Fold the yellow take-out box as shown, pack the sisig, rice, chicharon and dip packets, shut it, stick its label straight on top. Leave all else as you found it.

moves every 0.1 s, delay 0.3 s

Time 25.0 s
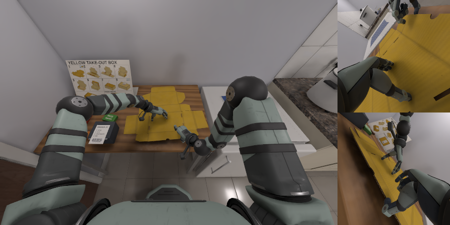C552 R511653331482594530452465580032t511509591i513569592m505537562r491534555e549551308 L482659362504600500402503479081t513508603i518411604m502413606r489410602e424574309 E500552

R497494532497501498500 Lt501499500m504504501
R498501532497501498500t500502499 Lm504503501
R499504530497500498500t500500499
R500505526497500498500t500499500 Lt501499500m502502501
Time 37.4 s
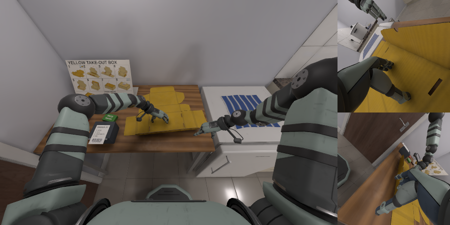C552 R545644323490599501401490507060t513490603i513589604m505537562r491534555e574538297 L484659356503600499400503503081t513507602i518411604m504413606r489410602e427572309 E500552

hold
Lt501500500m502500501
Lm502499501
hold
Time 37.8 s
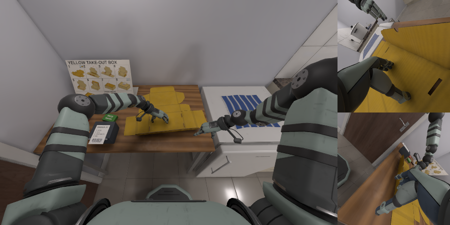C552 R545644323490599501401490507060t513490603i513589604m505537562r491534555e574538297 L484659356503600499400503503081t513506603i518411604m504414606r489410602e427572309 E500552

Lt502500500m502498501
hold
Lm502497501
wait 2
Lm502496500
hold
Lt502501500m502496500
Lm502495500
hold
R500499500
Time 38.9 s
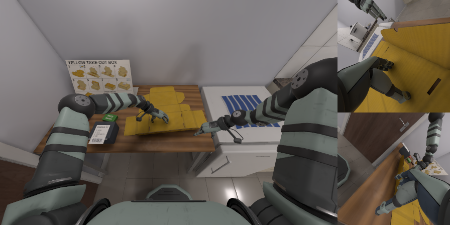C552 R545644323490599501401490507060t513490603i513589604m505537562r491534555e574538297 L484659356503600498400503503081t513506602i518411604m503412605r489410602e427572309 E500552

R495495514500497497500 L499508494t503500500m502494501
R487490533500493493500 L499504494
R480493542499492491500 L500502497498498502500t500502501
R477501541499494491500 L501502500499494500500t498504501m503497500
R480513532500496493500 L502501502499491499500t497504501m501498500
R485524521501499495500 L502500504500490499500m499501500
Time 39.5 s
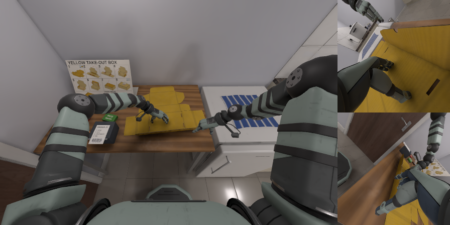C552 R541641332496600501400496500060t513490603i513589604m505537562r491534555e566539299 L483659355502600497400502503081t516506602i518411604m504408606r489410602e426572309 E500552

R492531511501500497500 L501500504500490498500m498503500
R497535503 L501500504500490497500t498500500m498504500
R500526496501500499500 L501500503500493498500t497499500
R501510491
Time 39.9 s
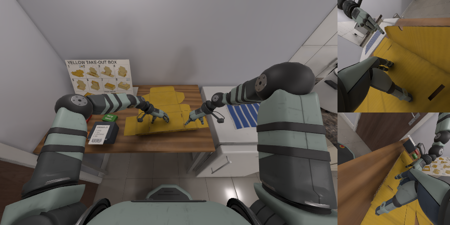C552 R534649344506600500400506496060t513490603i513589604m505537562r491534555e559548305 L484659356505600497401504490081t514511603i518411604m505407606r489410602e424572308 E500552

R503501489 L500500499t497497501
R504499489
R505500490 Lt498496501
R505500490i501500500
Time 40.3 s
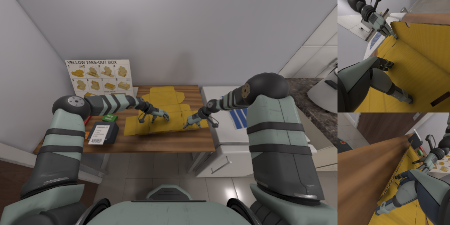C552 R534658343507600501400507496060t513490603i513589604m505537562r491534555e558552307 L485659357507600497402506482081t513513602i518411604m504410606r489410602e423573307 E500552

R505500490
R505499490
R504486492500501503500 L500502499
R502467495500503506500i502500500 L500504499500500501500
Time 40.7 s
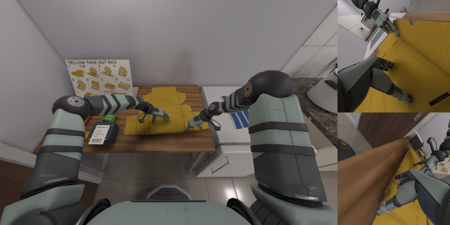C552 R535657339507600501400507496061t513490603i512590603m505537562r491534555e559551307 L485659357507600497402506482081t513511603i518411604m504410606r489410602e423573307 E500552

R504462490500506508500 L500506499500501503500
R508469480500509509500i500502499 L499508499500501503500
R515483471500508509500 L499509499499500502500
R523497466500504507500 L499511499499500503500t498497500
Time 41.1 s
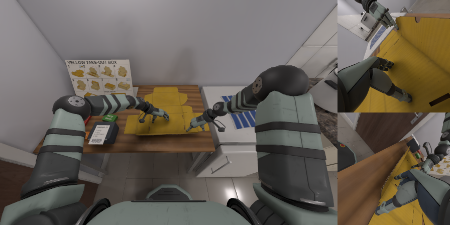C552 R537651337503600501400503498059t513490603i513587605m505537562r491534555e562545304 L485659357506600497402505482081t513511603i518411604m504410606r489410602e423573308 E500552

R519503475 L500512499
R508502490 L499512498498500503500t498496501m499501501
Lt498495501
Lt498494501
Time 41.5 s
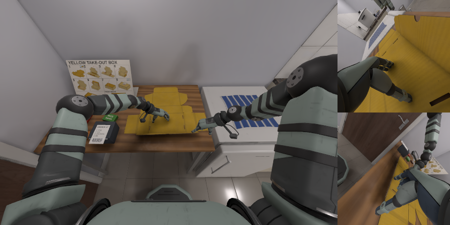C552 R545643324490600501401490509059t513490603i513585605m505537562r491534555e573537297 L485660359503600498402503482081t513511603i518411604m504410604r489410602e426573310 E500552

hold
Lt498493501m498501502
R501500501
R502501502
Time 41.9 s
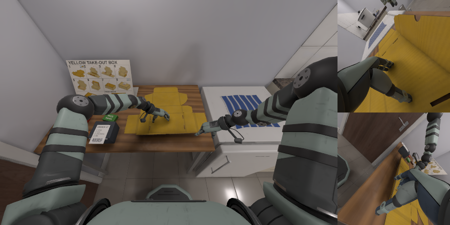C552 R545643323490600501401490509059t513490603i513585605m505537562r491534555e574538297 L485660359503600498402502482081t513510603i518411604m504410604r489410602e426573310 E500552

R502501502500500501500 Lt498496500m498502502
Lt498497500
Lm497502503
Lm497502503
Lt499496501
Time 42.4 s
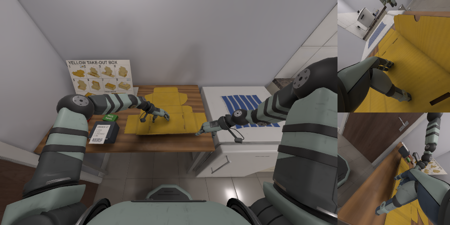C552 R546643324490599501401490509059t513490603i513585605m505537562r491534555e574538298 L485659359503600498402502482081t513508603i518411604m504409604r489410602e426573310 E500552

hold
hold
hold
Lt500496501
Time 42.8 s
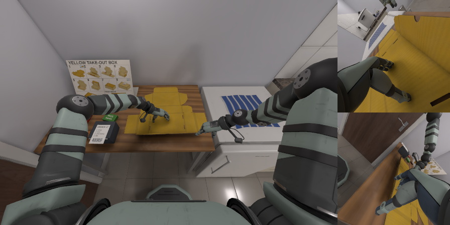C552 R546643324489599501401489509059t513490603i513585605m505537562r491534555e574538298 L485659359504600498402503483081t512509603i518411604m504411606r489410602e426573310 E500552

Lm497500501
hold
hold
Lt501497501
Lm497500501
hold
hold
Lm497499501
Lt501497500
Lt502497500
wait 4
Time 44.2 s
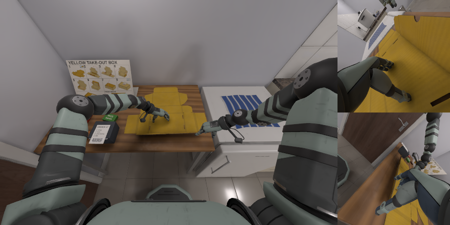C552 R546643324489599501401489509059t513490603i513585605m505537562r491534555e574538298 L485659359503600498402503483081t512508603i518411604m504410605r489410602e426573310 E500552

R507514506500497500500
R512528510500495500500
R509532509500496500500 Lt503498501m497500501
R504528508
R505516515
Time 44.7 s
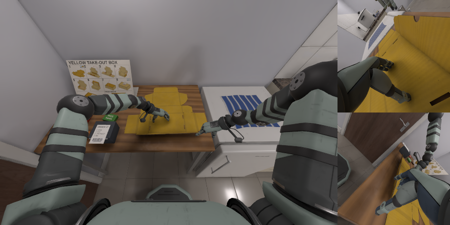C552 R548647325490599501401490506059t513490603i513585605m505537562r491534555e575540299 L485659359503600498401503483081t512508603i518411604m503410605r489410602e426573310 E500552

R508505525
R505501529
R499500529
R492500530i499505498 Lm496498501
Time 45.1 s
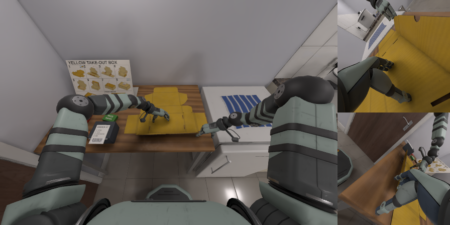C552 R551656332489599501401489503059t513490603i513585605m505537562r491534555e578553304 L485659359503600498401503483081t512509603i518411604m504411605r489410602e426573310 E500552

R486500530499500500500i499506498
R481500525496500500500 Lt503498500
R478500519493501500500i499506498
R475501513491501500500
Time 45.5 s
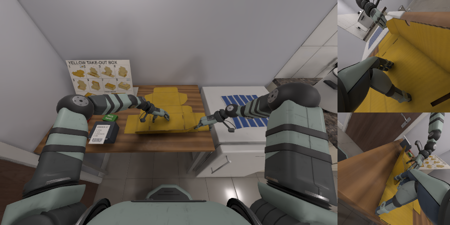C552 R548656344489599501401489503059t513490603i513586605m505537562r491534555e578558306 L485659359503600498401503483081t512509603i518411604m503411605r489410602e426573310 E500552

R473501507492500500500
R473501500495500500500 Lt504498501
R473501494
R475500487
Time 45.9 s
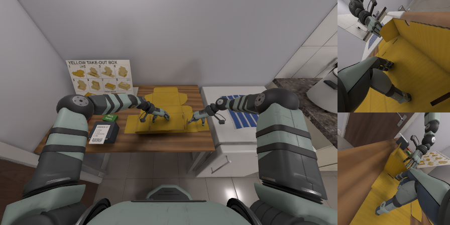C552 R538656350489599490401490505061t513490603i513590604m505537562r491534555e575565309 L485659359503600498401503483081t513509602i518411604m503410605r489410602e426573310 E500552

R478500483
R484500482
R490500483i501502499 Lm497498501
R495501489
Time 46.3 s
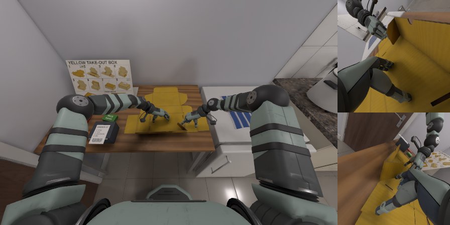C552 R527656346489599487401490505061t513490603i512590603m505537562r491534555e568563310 L485659359503600498401503483081t513509603i518411604m503411605r489410602e426573309 E500552

R500501498i501501500 Lt502498500m497497501
R511500514
R523500527i501502499
R534497525501500500500
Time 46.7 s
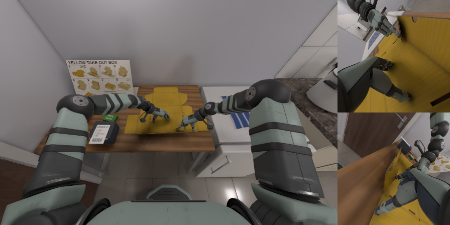C552 R523656341489599487401490505061t513489603i512589604m505537562r491534555e565558310 L485659359503600498401503483081t514509603i518411604m503410605r489410602e426573310 E500552

R540493518503501500500t500506501i500498501
R540488519508505501500t500509500i499496501 Lt501498501
R535487526513510503500t500511496i499493500 Lm496498501
R516493536511514504500t500511490i500490496
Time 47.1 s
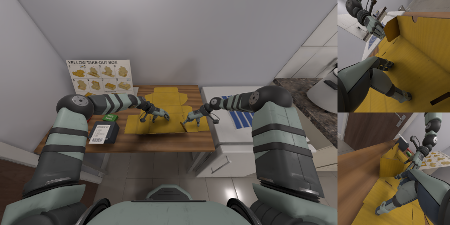C552 R536655350489599489401490505059t513491604i513588604m505537562r491534555e573564309 L485659359503600498401503483081t514508603i518411604m504410605r489410602e426573309 E500552

R498501544507517505500t500510488i500490491 Lt501498500m496498501
R488505548505519505500t500504494i500491488 Lt501498500
R488505549505519505500t500503495i500497494
R487505549506519505500i500498496
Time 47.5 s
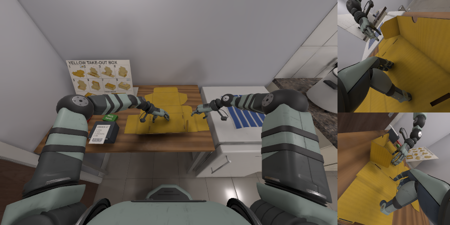C552 R544651363484599505403483520040t513504598i513578603m505537562r491534555e579564308 L485659359503600498402503483081t513509603i518411604m503411605r489410602e425573310 E500552

R488507545506518505500t500505499i501496501r500500499
R492516528504511503500t500501499i500499498r501500500 Lt500498501
R498525510501504501500i500499498r500500501 Lm497498500
R499521502r500500501
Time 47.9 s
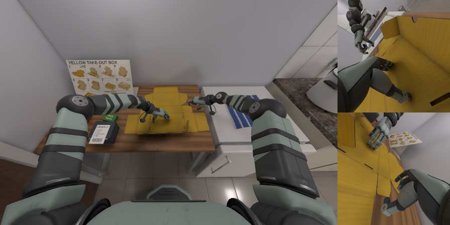C552 R539653385480596518414474544033t513509591i513571594m505537562r491534555e576576310 L485659359504600498402503483081t514508603i518411604m503410605r489410602e426573310 E500552

R500512500
R500507500
R500506500 Lm497497501
R499505500 Lt500497500
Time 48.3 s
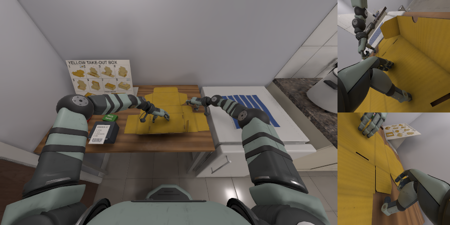C552 R537661389479596521418471549031t513510591i513569592m505537562r492534556e573589310 L485659359503600498402503483081t514509603i518411604m503411605r489410602e426573309 E500552

hold
Lt500498500
Rt500499501
Rt499499501
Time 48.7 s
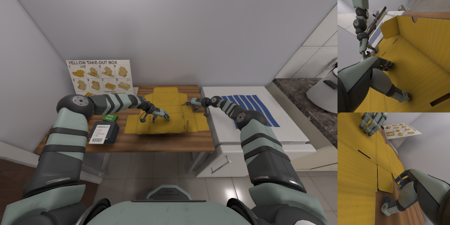C552 R537662390479595522418471549031t513509591i513569592m505537562r492534556e573591310 L485659359503600498402503483081t513508603i518411604m503410605r489410602e426573310 E500552

hold
Lt499498501
Rt499499500
Lm498498501
hold
hold
hold
hold
Lt499498500
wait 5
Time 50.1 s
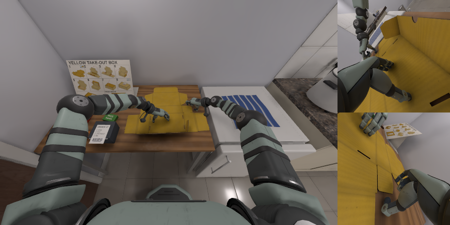C552 R537662390479595521418471549032t513509591i513569592m505537562r492534556e572591310 L485659359503600498402503483081t513508603i518411604m503410605r489410602e426573310 E500552

hold
R495504500498500498500
R490504501497500496500
R489503501498500497500
R492503500
R492502499t501501501
R492502499500500501500t502501500
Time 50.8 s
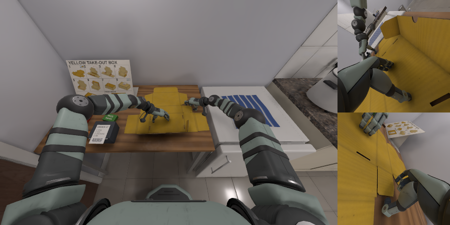C552 R535662390483597519417476550032t511508591i513569592m505537562r492534556e570589311 L485659359503600498402503483081t513508603i518411604m503410605r489410602e426573310 E500552

R493501499501500503500t503502500
R494500499503499505500
R495499499504499507500t505503500
R495497499504499508500 Lm498497501
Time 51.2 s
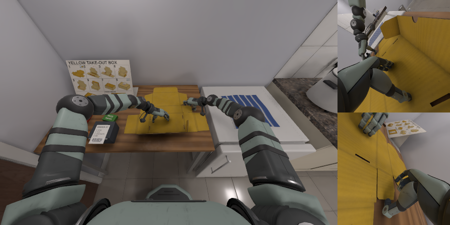C552 R533662390484597520417476550033t510507592i513569592m505537562r492534556e569587312 L485659359503600498402503482081t513509603i518411604m503411605r489410602e425573310 E500552

R495494499505499509500t505504499 Lt498497500
R494491499506499510500t506504499
R493491499504499507500t507505498
R491491499
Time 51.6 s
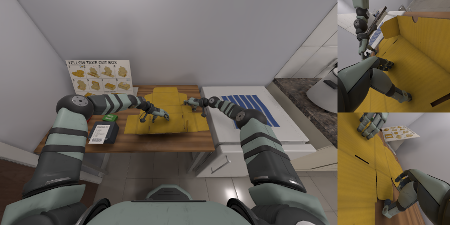C552 R533661389475594525419465548034t509507592i513569592m505537562r492534556e571589310 L485659359503600498402503482081t513509603i518411604m503411605r489410602e425573309 E500552

R489490499t507505498
R486489498499500500500t508505498
R484488498498500499500t508504498
R482487499498500498500 Lm499496501
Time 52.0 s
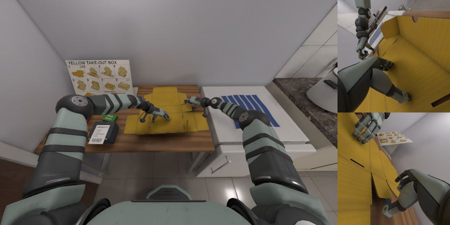C552 R532657390468590529421458545032t510508592i513569592m505537562r492534556e574590309 L485659359503600498402503482081t513508602i518411604m503411605r489410602e424573309 E500552

R477488498497500498500t507501499
R474490498497500498500
R471495499497500497500t505499500
R472494501498501497500t501498500
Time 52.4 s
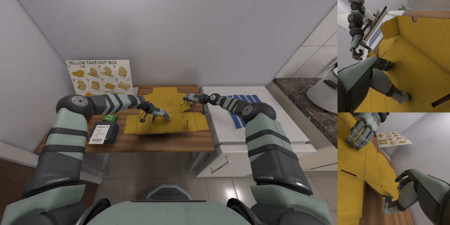C552 R528650390471591528420461546028t513512590i513569592m505537562r492534556e573581311 L485659359503600499402503482081t513508603i518411604m503411605r489410602e425573310 E500552

R473499499498501497500t501497500
R474503499498501497500t500497500
R474507500498500496500t499498500
R475511500497500496500t498498500
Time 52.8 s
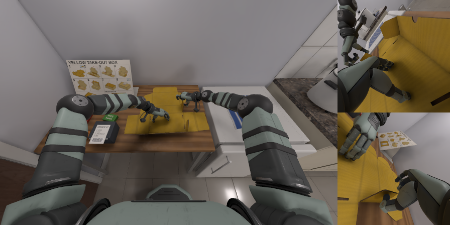C552 R517647388475594524419466548029t518511590i513569592m505537562r492534556e567574312 L485659359503600498402503482081t513507603i518411604m503410606r489410602e426573309 E500552

R479516500498501497500t497499500 Lm500497500
R482519500498501498500t496499500 Lt499499500
R487519500499500499500t496499500
R492517500
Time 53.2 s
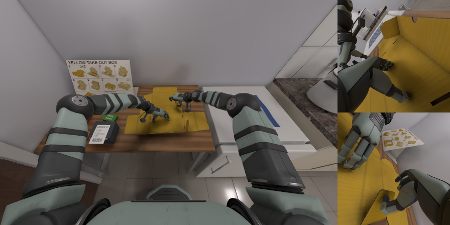C552 R506651388480596521417472549032t517509591i513569592m505537562r492534556e558574313 L485659359503600498402503482081t513507603i518411604m503410606r489410602e426573309 E500552

R496511500t498500500 Lm500498501
R501502500
R510487500
R520474501501500501500 Lm499499501
